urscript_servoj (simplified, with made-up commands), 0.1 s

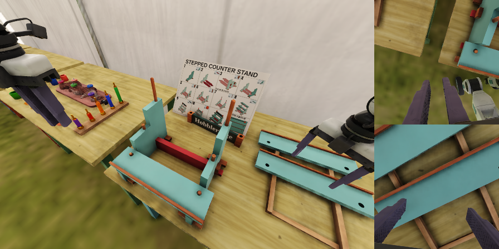R joints 107 78 -110 108 -88 85 93, 402 -408 116, 0 0 -100, -89 -45 0, 114. L joints 106 67 -80 102 -79 113 35, 412 369 283, 0 1 -100, -4 -100 -1, 23. Torso joints 358. Base. Head 3 43. Camera 152 4 532, 72 4 -69, 5 -100 0
right: servoj([1.8590, 1.3571, -1.9232, 1.8920, -1.5337, 1.4835, 1.6211])
right: rq_move(29)
left: servoj([1.8428, 1.1737, -1.3950, 1.7788, -1.3746, 1.9698, 0.6146])
left: rq_move(208)
set_torso([0.358])
set_base([0.000, 0.000, 0.0000])
set_head([0.0492, 0.7591])

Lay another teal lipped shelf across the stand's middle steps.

right: servoj([1.8438, 1.3636, -1.9185, 1.8742, -1.5399, 1.4760, 1.7550])
right: rq_move(27)
set_base([0.000, 0.000, -0.0001])
set_head([0.0504, 0.7592])
